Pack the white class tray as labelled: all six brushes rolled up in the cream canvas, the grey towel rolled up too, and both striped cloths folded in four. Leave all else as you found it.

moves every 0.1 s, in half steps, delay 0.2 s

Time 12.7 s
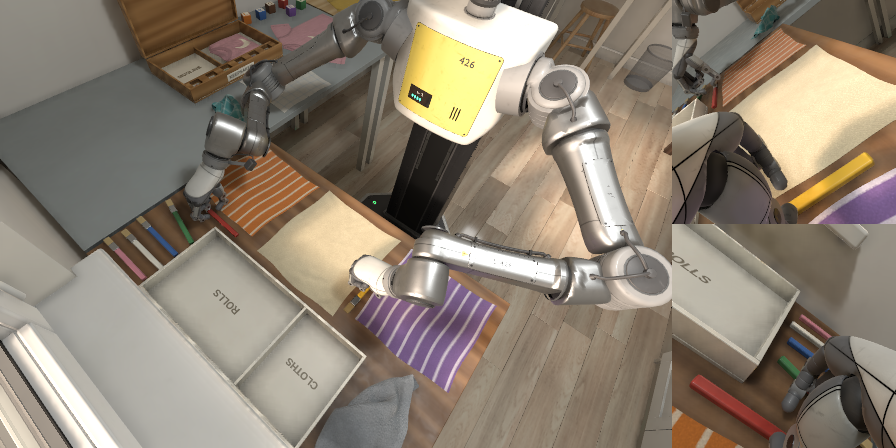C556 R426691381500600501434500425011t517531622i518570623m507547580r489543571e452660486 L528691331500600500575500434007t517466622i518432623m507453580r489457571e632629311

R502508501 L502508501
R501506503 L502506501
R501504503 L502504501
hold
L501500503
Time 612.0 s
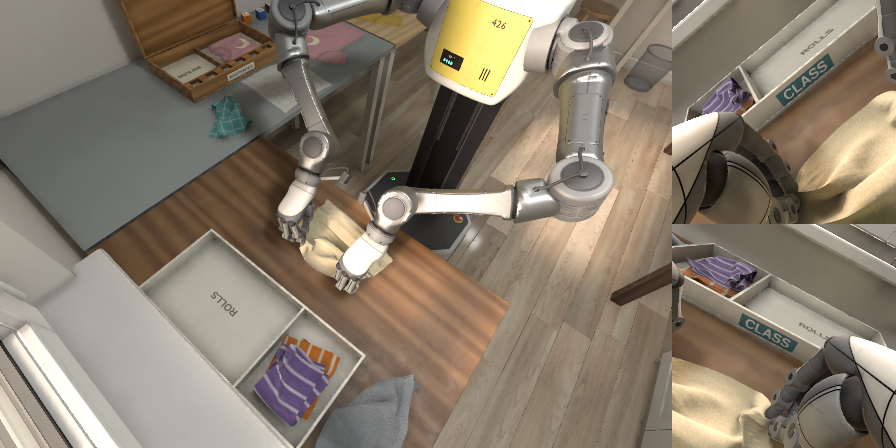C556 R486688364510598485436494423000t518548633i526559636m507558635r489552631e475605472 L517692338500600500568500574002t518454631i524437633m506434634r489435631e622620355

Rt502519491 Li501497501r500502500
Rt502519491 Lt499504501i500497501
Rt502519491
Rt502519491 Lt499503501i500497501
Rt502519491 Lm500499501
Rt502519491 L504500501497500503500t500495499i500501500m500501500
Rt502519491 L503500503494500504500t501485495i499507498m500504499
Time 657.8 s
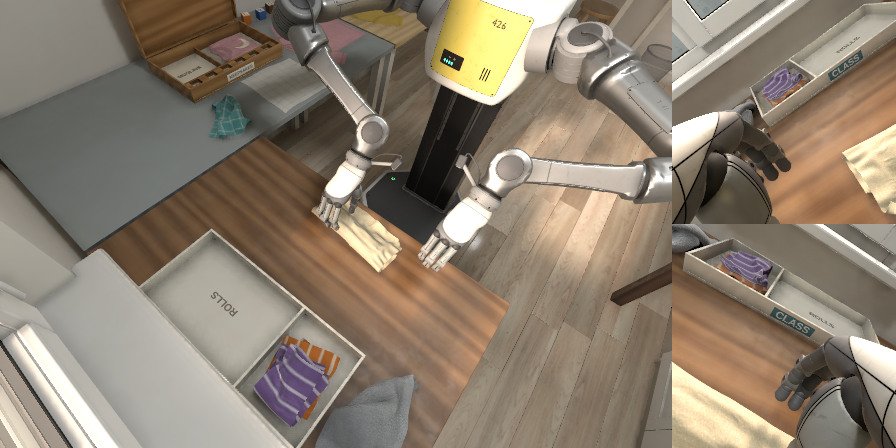C556 R512681377507599491428499430054t513516633i525586635m506586635r488586631e478597467 L562668347492600502567504574067t512491634i525407635m507407635r489407631e671604351

R488496524492502493500t499495500i500504500m500504500r500505500 L441518525506506508500t500502500i500498500m500498500r500498500
R491498520495502496500t500498500i500502500m500501500r500502500 L439520526506506508500t500502500i500498500m500498500r500498500e447526495
R495500515497500497500t499495500i500505500m500504500r500505500 L434520527508506507500t500502500
R496502511497500497500t500499500i500501500m500501500r500501500 L431522530508504507500t500502500i500498500m500498500r500498500
R497504510497502497500t499496500i500504500m500505500r500504500 L431526532506504506500t500502500
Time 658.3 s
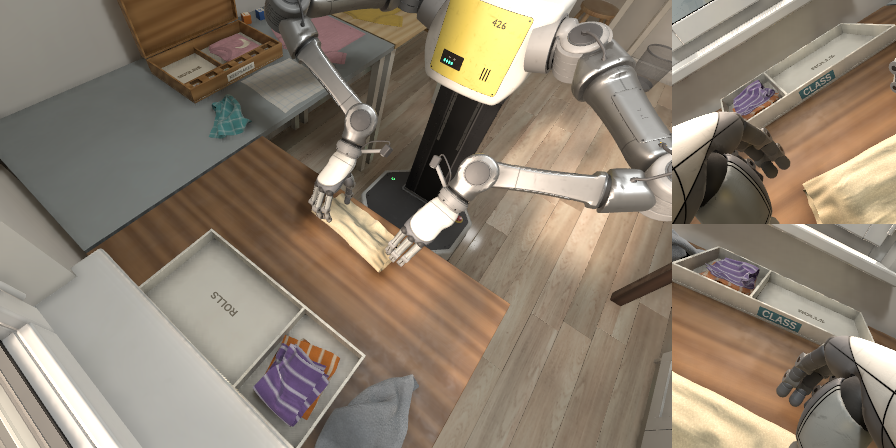C556 R509680382512598484427498431063t512511634i525591635m507590635r488592631e473598475 L545674353486599509571503571074t511494634i525404635m507404635r489403631e657611349

R499504508497502497500t500499500i500501500m500502500r500501500 L438528530506504506500
R500506506t499496500i500504500m500504500r500504500 L452528524505504504500
R501508504t499496500i500504500m500504500r500504500 L470528515503502503500
R501512503 L485526508
R502518501 L496526505
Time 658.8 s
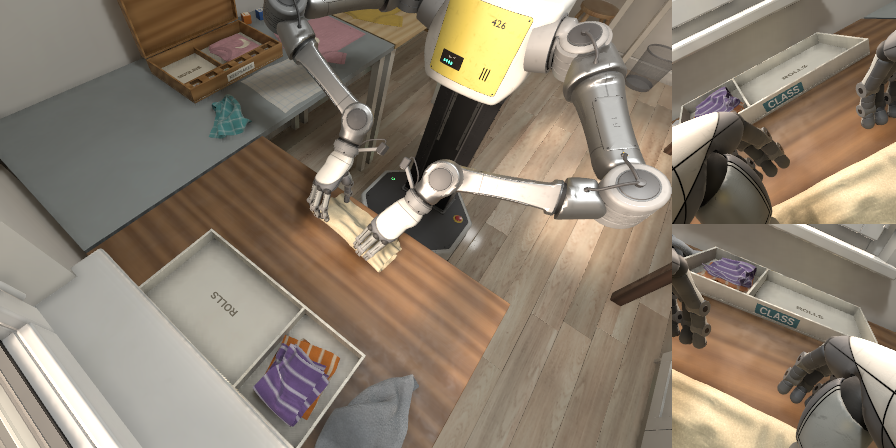C556 R509682383514597482427498432073t511506634i525596635m507596635r488597632e472600477 L530682360483597515573502568076t511495634i525403635m507403635r488402631e644621351

R502522501 L501526504e494518504
R501526503 L501526503e492514504
R501532503 L500524500
R501528503 L499520502
R501514503 L501510503
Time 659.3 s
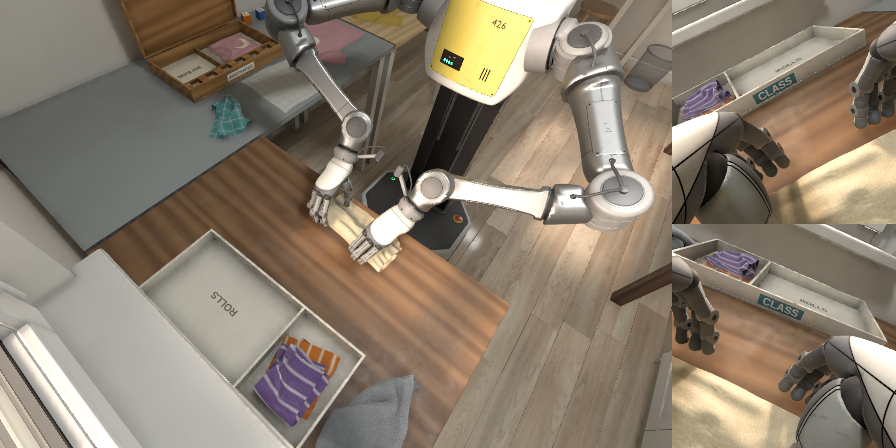C556 R509689383514597483427498432076t511505634i525597635m507598635r488598631e473606477 L529689360483597515573502568076t511495634i525403635m507403635r488402631e643626352

L501502503
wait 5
R502498501
hold
hold
Rt500502500i500498500m500499500r500499500 Li500502500m500501500r500501500
Rt500504500i500497500r500496500 Lt500499500r500504500
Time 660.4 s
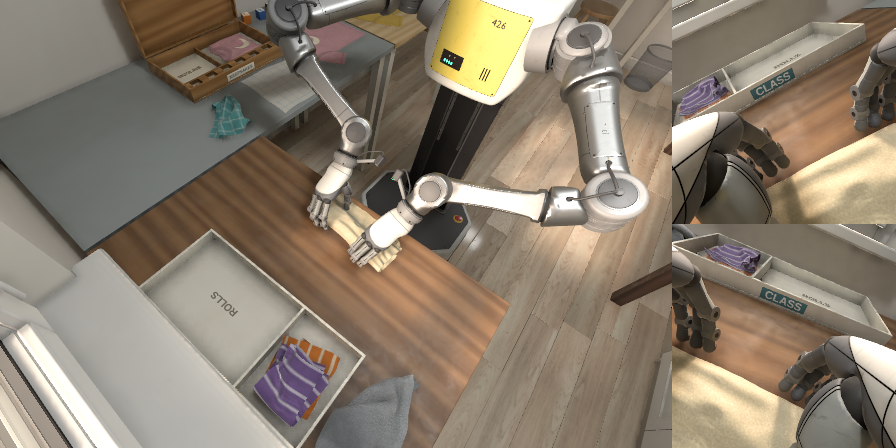C556 R509691383514597482427498432076t511505634i525597635m507598635r488598631e473608477 L529691360483597515573502568076t511495634i525403635m507403635r488402631e643627352

R501500503t500509500i500495500m500498500r500493500 L501500503t500494500i500504500m499502500r500506500
Rt500503500m500497500r500498500 Lt500498500m500503500r500502500
Rt500502500i500497500m500495500r500497500 Lt501496500i500504500m500505500r500503500
Rt500502500i500496500m500495500r500497500 Lt500498500m500501500r500504500
R501500503m500495500 L501500503t500493500i500505500m500501500r500505500
Rt500504500i500497500m500499500r500495500 Lt500499500i500503500m500503500r500501500
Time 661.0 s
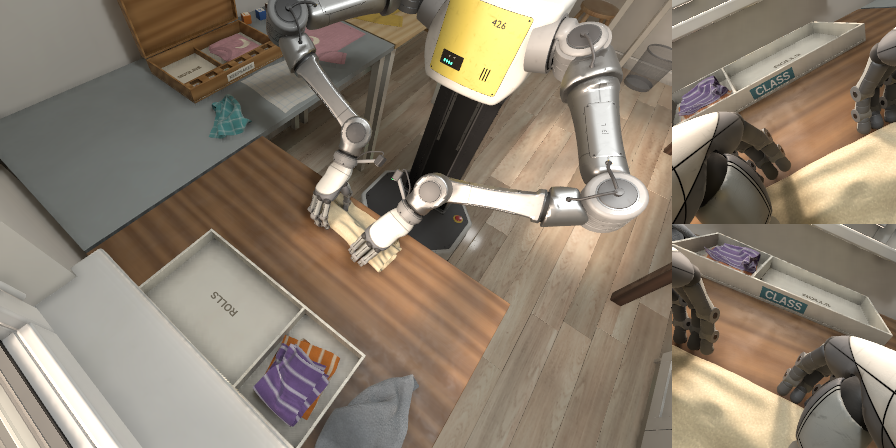C556 R509691383514597482427498432064t512511634i525591635m507592635r488591631e473608477 L529691360483597515573502568067t512491634i525409635m507407635r489409631e643627352

Rt500508500i500495500m500499500r500495500 Li500501500m500501500r500501500
Rt501511500i500494500m500498500r500495500 Lt500496500i500503500m500502500r500504500
Rt500508500m500497500r500496500 Lt500491499i500505500m500502500
Rt500504500i500497500m500496500r500495500 Lt501489499i500506500m500503500r500504500
Rt500501500i500497500r500495500 Lt500502500i500497500r500497500
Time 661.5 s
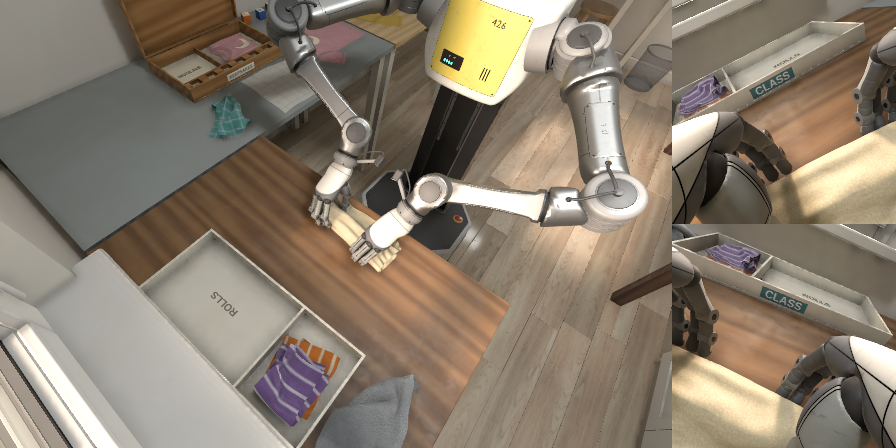C556 R509691383514597482427498432050t514521634i525584635m507589635r488585631e473608477 L529691361483597515573502568057t513485634i525414635m507409635r489413631e643627352

Rm500498500r500495500 Lt499506500r500496500
Rt500501500 Lt499507500i500495500r500495500
Rm500499500 Lt500502500i500499500
Rr500498500
Rm500499500 Lt500498500i500501500m500501500
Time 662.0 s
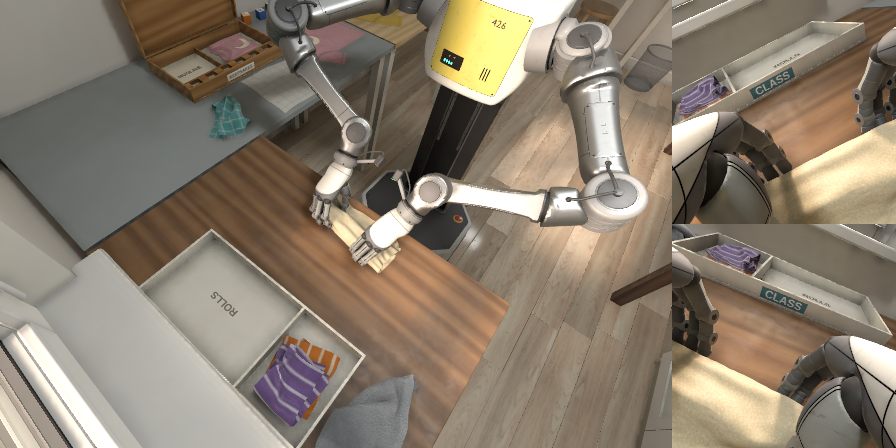C556 R509691383514597482427498432048t513520634i525583635m506585635r489579632e473608477 L529691361483597515573502568060t512488634i525411635m507411635r489409631e643627352

Rt500506499i499495500m500498500 Lt501495500i500504500m500504500r500505500
Rt501510498i499493499m500497499 Lt501495500i500505500m500505500
Rt501510498m500497499r500499500 Lt501495500i500505500m500505500r500505500
Rt500509498i500493499r500498500 Lt501496500i500505500m500505500r500505500
Rt500509499 Li500505500m500505500r500505500
Rt500509499 Lt501496500i500505500m500505500r500505500
Rt500509499 Lt500499500i500505500m500506500r500505500
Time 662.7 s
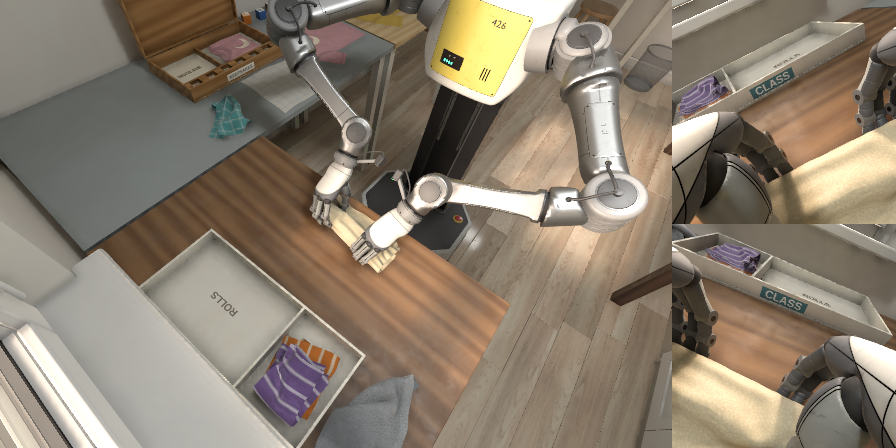C556 R509691383514597482427498432045t514522634i525583635m506583635r489578631e473608477 L529691361482597515573503568051t513484634i525417635m507416636r489416631e643627352

Rt500509499m500497500 Li500505500m500506500r500505500
Rt500509499 Lt500499500i500506500m500506500r500506500
Rt501510499 Lt500498500i500506500m500506499r500506500
Rt501510498i499493499 Lt500498500i499507500m500507499r500506500
Rt501510498 Li499507499m500507499r500506499
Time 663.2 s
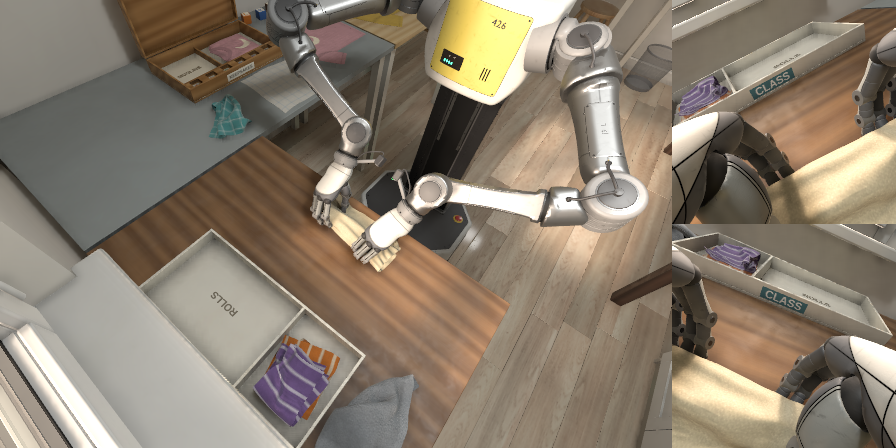C556 R509691383514597482427498432046t514521634i525582635m506584635r489577631e473608477 L529691361482597515573503568050t512488634i525422636m507422636r489423632e643627352

Rt501510498 Lt500497500i499508499r500507499
Rt501510498 Lt501497500i500503499m499506499r500506499
Rt501510498 Lt501492500i500504499m499501499
Rt501510498 Lt501487500i500506499m500502499r500504500
Rt501510499 Lt501484499i499507498
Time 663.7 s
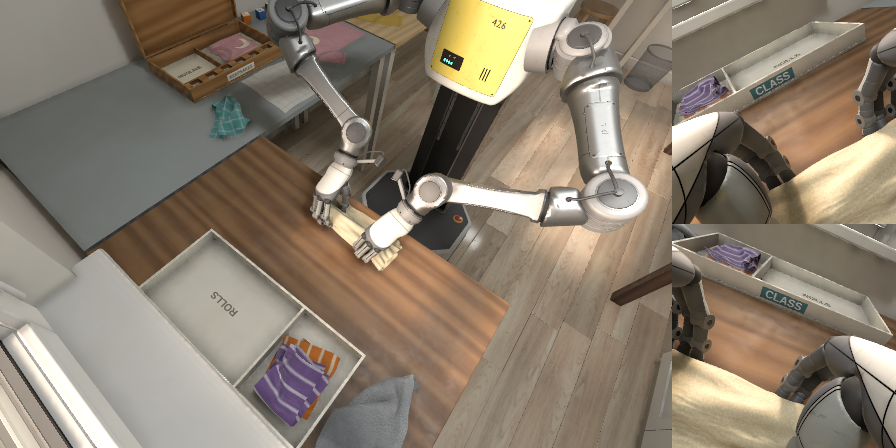C556 R509691383514597482427498432046t514521634i525582635m507584635r489577631e473608477 L529691361482597515573502568049t512492634i525426636m507428636r489429632e643627352

Rt501511499 Lt501485499r500503499
Rt501511499 Lt501484499m500503499r500504499
Rt501511498 Lt501485499
Rt501511498 Lt501485499r500503499
Rt501511498 Lt501485499
Rt501511498 Lt501485499
Rt501511498 Lt501485499
Rt501511498 Lt501485499
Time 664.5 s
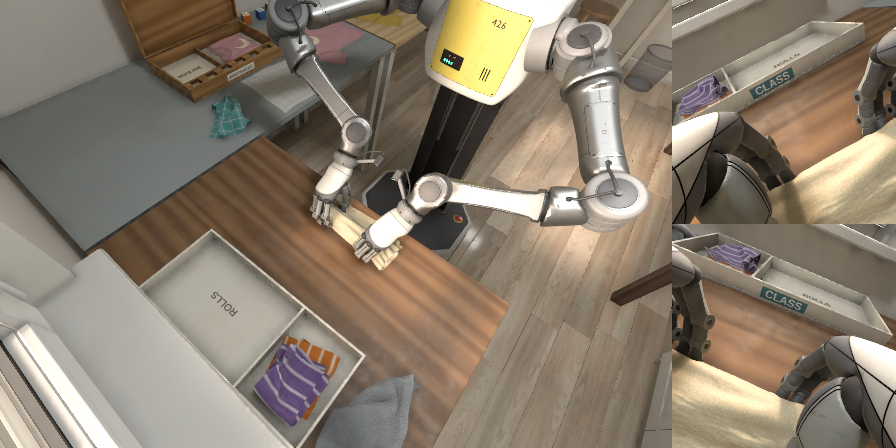C556 R509691383514597482427498432046t514521634i525582635m507584635r489577631e473608477 L529691361483597515573502568047t512490634i525427635m507427635r489428631e643627352

Rt501511498 Lt501485499
Rt501511499 Lt501485499
Rt501511499 Lt501485499
Rt501511498 Lt501485499
Rt501511498 Lt501485499
Rt501511498 Lt501485499r500502499
Rt501511498 Lt501485499
Rt501511498 Lt501485499
Rt501511498 Lt501485499
Rt501511499 Lt501485499
Rt501511499 Lt501485499
Rt501511498 Lt501485499
Rt501511498 Lt501485499
R500498500t501511498 L502498501t501485499
R500492500t501511498 L500492500t501485499
R500488500t501511498 L500488500t501485499
R498488499t501511498e501490496 L500488500t501485499
R499488502t501510499e501490496 L500486500t501485499i500507499r500502500
R499488502t501510499e501492496 L498486499t501485499
R499488502t501510499e501494498 L499488502t501485499m500504499
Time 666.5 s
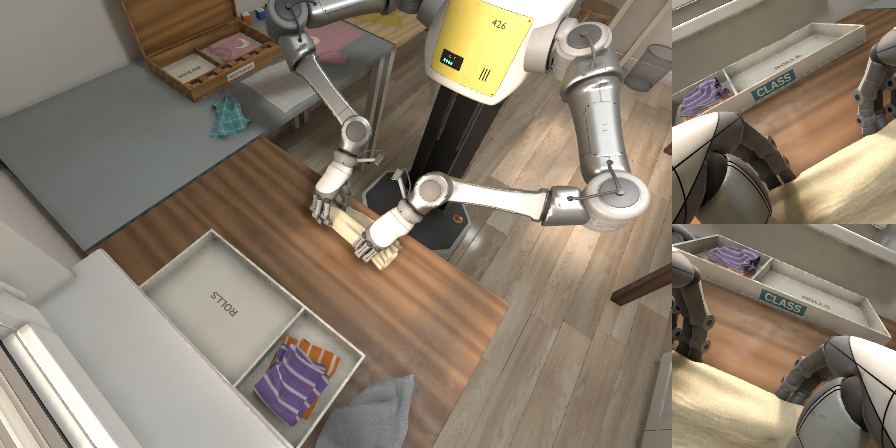C556 R509689382514597482427498432045t514521634i525582635m507584635r489577631e473606476 L529689360483597515573502568047t512490634i525427635m507427635r489428631e643626352

R498486499t501510498e501494498 L500486500t501485499i499508498
R498486499t501510498e501494498 L500486500t501485499m499505499r500503499
R500486500t501510498e501494496 L500488500t501485499
R500486500t501510498e501492496 L500486500t501485499
R500488500t501510498 L500486500t501485499
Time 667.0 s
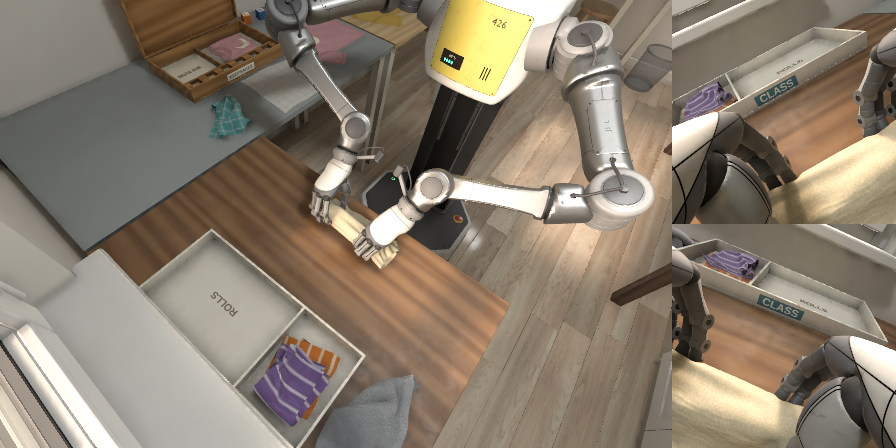C556 R508687382514597483427498432045t514521634i525581635m507584635r489577631e473603477 L528686360482597515573502568046t512490634i525427636m507427635r489428632e643624352

R499490502t501510499 L500490500t501485499
Rt500508499 Lt501489499i500505499m500505499
Rt500504500i500497500m500497500r500498500 L499498502t500494499i500504500m500504500
Rt499495501i500502501m500500501 Lt500500501i500497502m501500501r500502500
Rt499498502i500499501m500497501r500495500 Lt500499501i500499502m500502501r500504500
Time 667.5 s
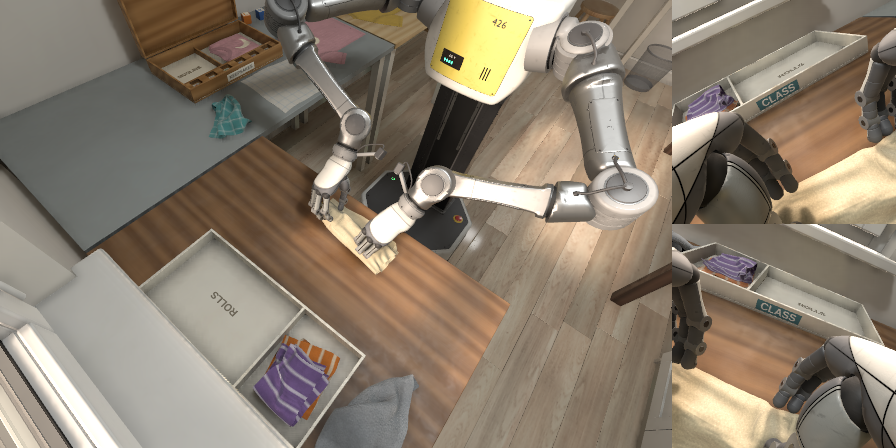C556 R508684382514597482427498432031t515530632i524575634m507581635r489577631e473602477 L528684359482597515573502568024t515474633i524436634m506433634r489431631e643622351

Rt500499501i500498501m500495500r500495500 Lt500498501i500502501m500504501
Rt500502501i500496501m500494500r500495500 Lt501495500i500505500r500504500
Rt501504500i500495500m500494500r500494500 Lt501495501i500506500m500505500r500504500
Rt501504500i500494500m500495500r500495500 Lt501495501i500505500m500506500r500504500
Rt501504500i500493500m500494500r500494500 Lt501495500i500506500m500506500r500504500
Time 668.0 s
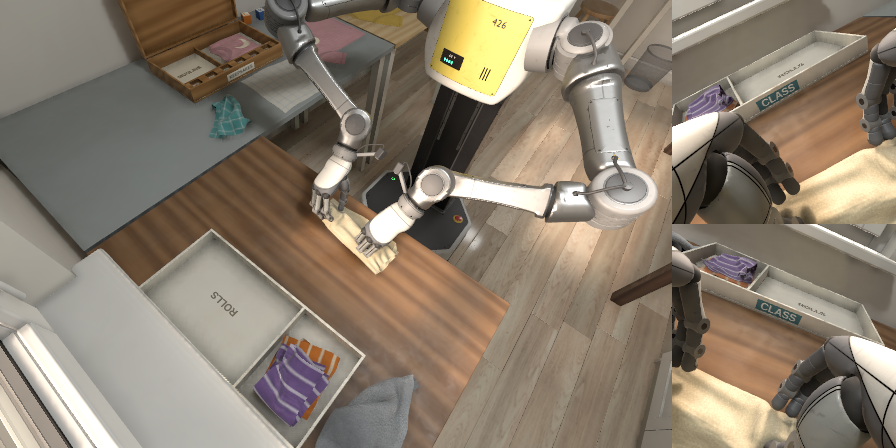C556 R508684382514597482427498432028t515529634i524573636m506574636r489570632e473602477 L528684359483597515573502568016t515470634i525438636m506438636r489436631e643622351

Rt501504500i500494500m500494500r500494500 Lt501493500m500505500r500504500
Rt501504500i500493500m500494500r500494500 Lt501493500r500504500
Rt501504500i500493499m500494499r500494500 Lt501494500r500504500
Rt501504500i500493499m500494499r500494500 Lt501494500r500503500
Rt501504500i500494500m500495500r500494500 Lt501494500
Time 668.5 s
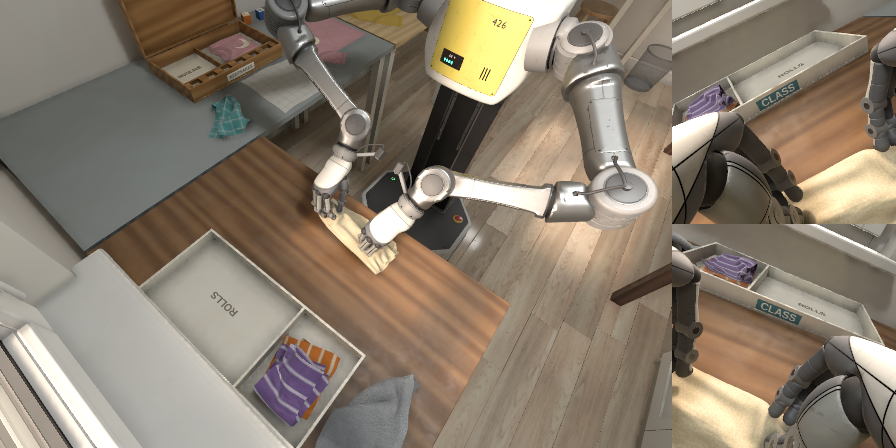C556 R508684382514597482427498432012t516536634i525562636m506565636r489561632e473602477 L528684359483597515573502568000t517461635i525445636m506445636r489442631e643622351

Rt501504500i500496500m500496500r500494499 Lt500497499i500502499m500501499
Rt501504500i500495499m500496500 Lt501494498i499504499m500502499
Rt501504500i500495499m500495500 Lt501492497i499505498m500502499
Rt501504500m500495500r500499500 Lt500496499i499503499m500501500
Rt501505500m500495500
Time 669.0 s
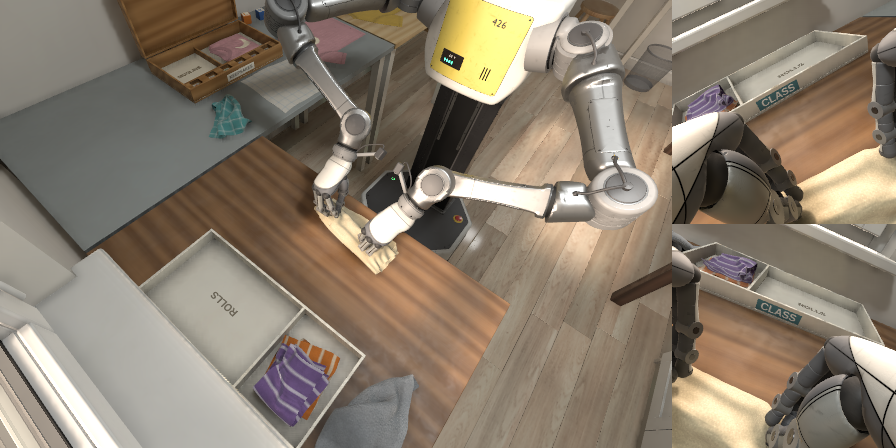C556 R508684382514597482427498432000t517541634i525554635m506557635r489552631e473602477 L528684359483597515573502568000t517456634i525445636m506446635r489444631e643622351

Rt500501500i500504500m500503500r500507500
R501494503t500499499i501506500m500506500 L501494503t500498499i500501499m500499499r500499500
R501488503498498499500t500502499i500505501m500502500r500503500 L503490503t500499500i500499500m500498500
R501486503t500499500i500504500m500503500r500503500 L503488505502500501500t499503500i500494500m500494500r500495500
R503488503499500497500t500499500i499502499 L503488505t500501500i500498500m500497500r500497500
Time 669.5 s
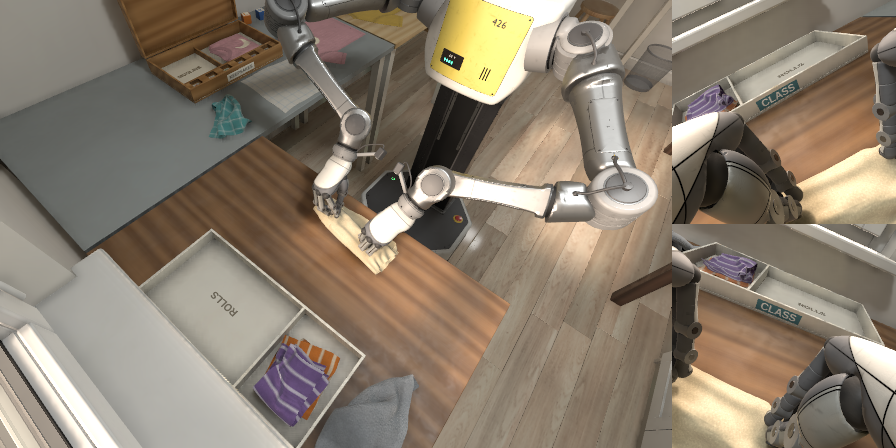C556 R508684382514597482427498432000t517542634i525556636m507558635r489558631e472602477 L528684360482597515573502568000t517456634i525445636m506445635r489444631e643622351

R503490503499500497500t499495500i500504499m500505500r500506500 L503490503t499504500i500496500m500495500r500495500
Rt500499500i500501500m500501500r500501501 L503492503t500501500i500499500m500498500r500499500
R501496503t499497500i500504500m500503500r500503500 Lt499504500i500496500m500495500r500496500
Rt499497500i500504500m500504500r500504500 Lt499504500i500495500m500496500r500496500
Rr500504500
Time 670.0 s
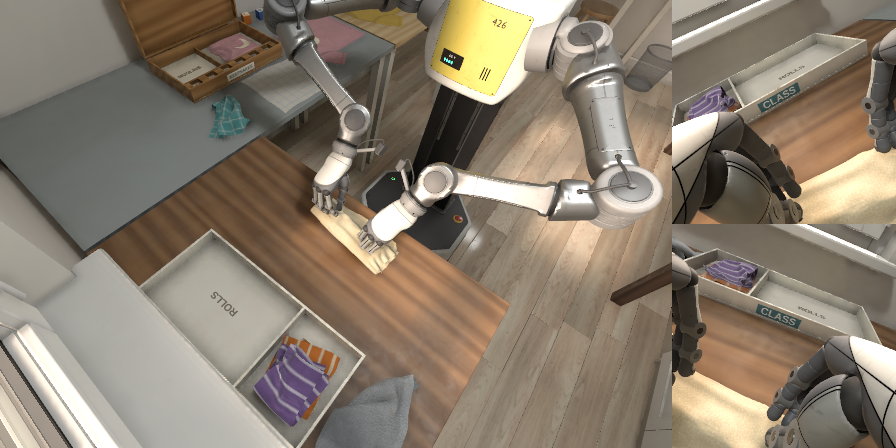C556 R509682382515597481427498431005t517540634i525561636m507561635r489561631e472601478 L529682360482597516573502568004t517459634i525440636m506439635r489439631e644621351

Rm500502500
Rt500499500 Lt500501500
Rt500498500i500501500m500501500r500501500 Lt500501500m500499500r500499500
Rt499497500i500503500m500503500r500503500 L501498504t499503500i500497500m500497500r500497500
hold
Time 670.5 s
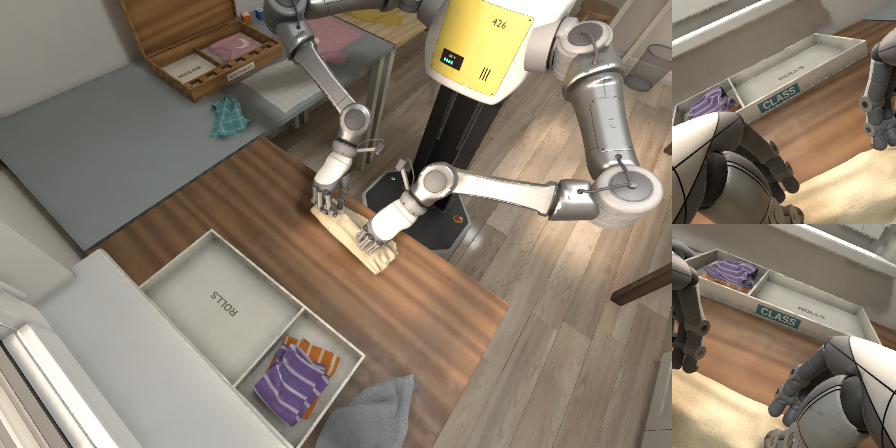C556 R509682382515597481427498431012t516537634i525565635m507565635r489565631e472601478 L529682360482597516573502568012t516463634i525435636m506436635r489435631e643621351

Li500498500
Rt500499500m500501500r500501500
Rt499496500i500503500m500503500r500503500 Lt499504500i500497500m500496500r500496500
Rr500503500
hold
hold
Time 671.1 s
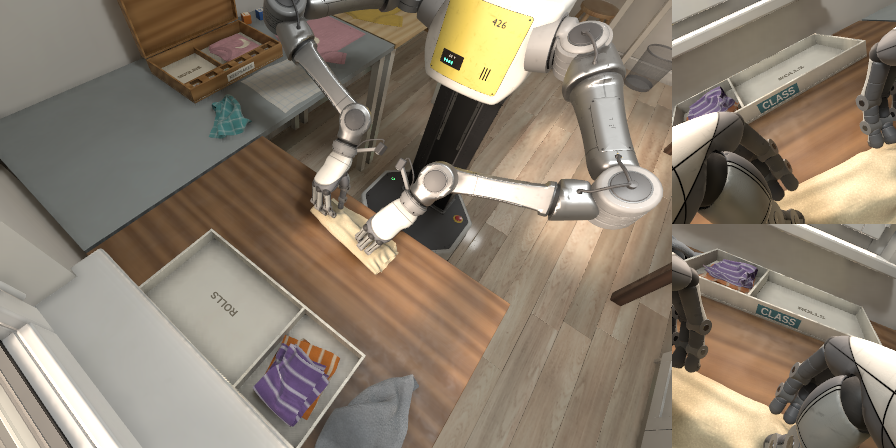C556 R509682382515597481427498431021t515532634i525569635m507569635r489570631e472601478 L529682360482597516573502568021t515468635i525431636m506431635r489430631e643621351

hold
Ri500501500m500501500r500501500 Li500499500
Rt500497500i500504500m500504500r500504500 L503498503t500503499i500496499m500497500r500497500
Li500496500
R503498503 Lt500503500m500497500
Lr500499500
R502498501
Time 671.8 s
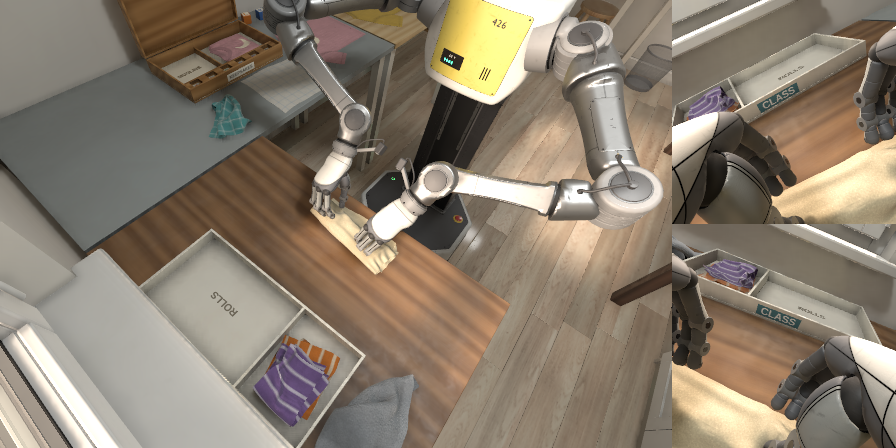C556 R509682382515597481427498431030t515528635i525574635m507574635r489575631e472601478 L529682361482597516573502568030t515472634i525426635m506426635r489426631e644621351

Rt500499500 Lt500501500i500499500m500498500r500498500
Rt499496500i500504500m500504500r500504500 Lt499504500i500496500m500496500r500496500
R501498503
Lt500502500i500498500
hold
hold
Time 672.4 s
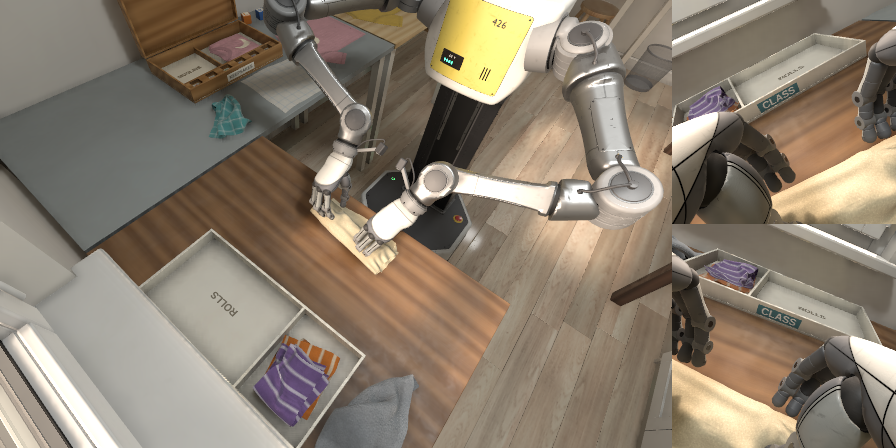C556 R509682382515597481427498431038t514524635i525578635m507578635r489579631e472601478 L529682361482597516573502568039t514477634i525422636m506422635r489421631e644621351

Lt500501500i500499500m500499500r500499500
Rt499496500i500504500m500504500r500504500 Lt499504500i500496500m500496500r500496500
L501498503
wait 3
Lt500501500i500499500r500499500
Rt499496499i500504500m500504500r500504500 Lt499504500i500496500m500496500r500496500
L501498503r500496500
hold
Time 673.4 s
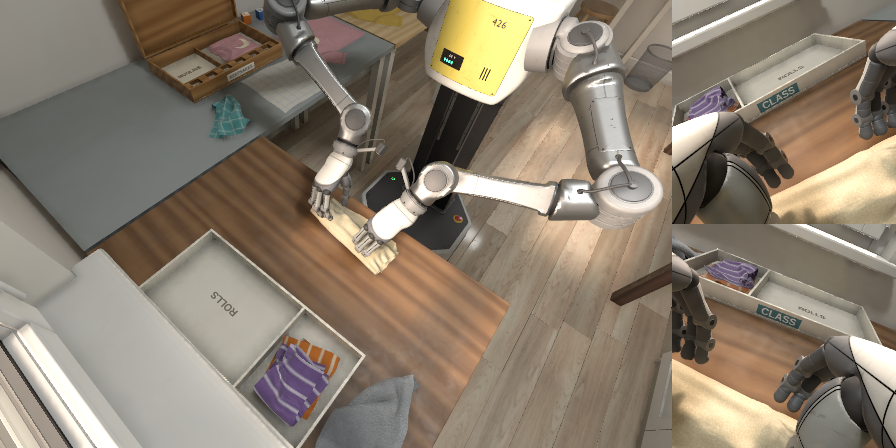C556 R509682382515597481427498431047t513519635i525583635m507583635r488583631e472601478 L529682361482597516573502568048t513481634i525417636m506417635r489417631e644621351

hold
hold
Rt500499500i500501500m500501500r500501500 Lt500501500i500499500r500499500
R501498503t499496500i500504500m500504500r500504500 Lt499504500i500496500m500496500r500496500
L501498503
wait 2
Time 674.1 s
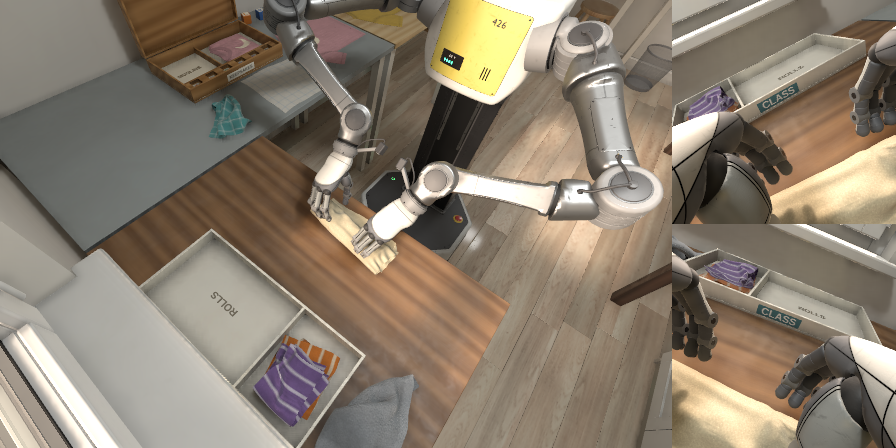C556 R509682382515597481427498431060t512513634i525589635m507589635r488590631e472601478 L529682361482597516573502568060t512487634i525411636m507411635r489410631e644621351

Rt499496500i500504500m500504500r500504500 Lt499504500i500496500m500496500r500496500
hold
hold
Rt500499500 Lt500502500i500498500m500498500r500498500
Rt499497500i500503500m500503500r500503500 L501498503t500503500i500497500m500497500r500497500
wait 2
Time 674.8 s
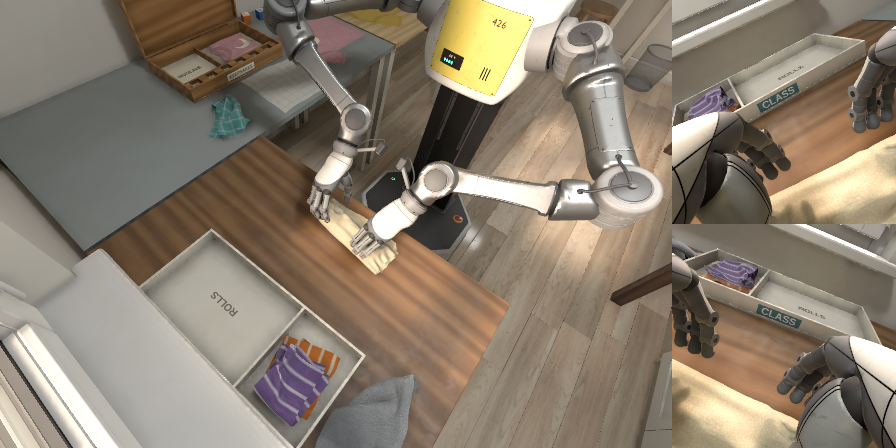C556 R509682382515597481427498431069t512508634i525594635m507594635r488594631e472601478 L529682361482597516573502568070t512492634i525406636m507406635r488405631e644621351

Lt500503500i500497500m500497500r500497500
Rt500497500i500502500m500503500r500503500
hold
hold
Ri499502500 Lt500502499i500499499m500499500r500498500
Rt500498500m500501500r500501500
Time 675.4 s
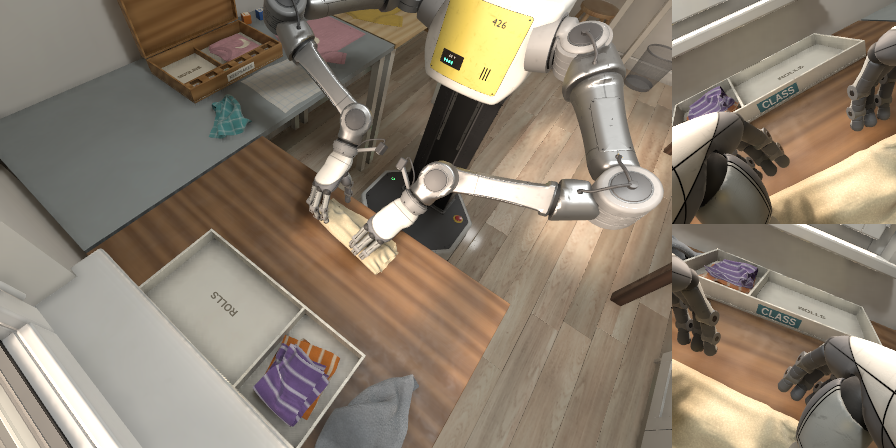C556 R509682382515597481427498431079t511503634i525598636m507599635r488599631e472601478 L529682361482597516573502568079t511496634i525401636m507401635r488401631e644621351

Ri500502500 Lt500502500i500498500m500498500
Rm500502500r500502500
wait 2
L501500503
R501502503 L501502503
R501506503 L501506503
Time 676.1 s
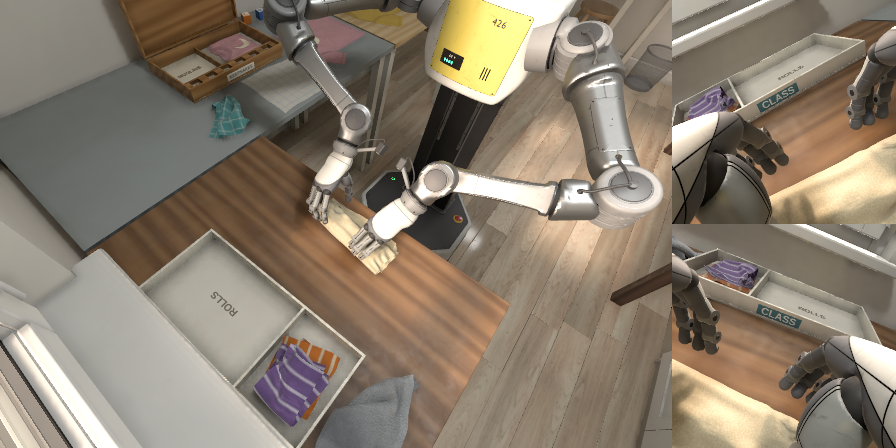C556 R509682382515597481427498431083t511502634i525600636m507601635r488601631e472601478 L529682361482597516573502568083t511499634i525399636m507399635r488399631e644621351

R501512503 L501512503
R502516501 L501516503
R502520501 L501520503
R501522503 L502522501
R501522503e504516493 L502520501
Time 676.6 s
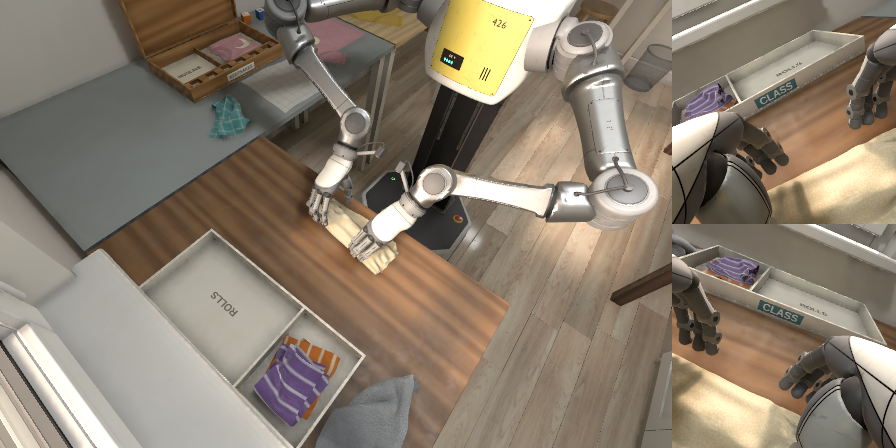C556 R509686382515597482427498431083t511502634i525600636m507601635r488602631e472604478 L529686361482597516573502568083t511499634i525399636m507399635r488399631e644624352

R501520503 L501518503500498500500
R501514503 L501514503
R499508502 L499510502
R499502502
hold
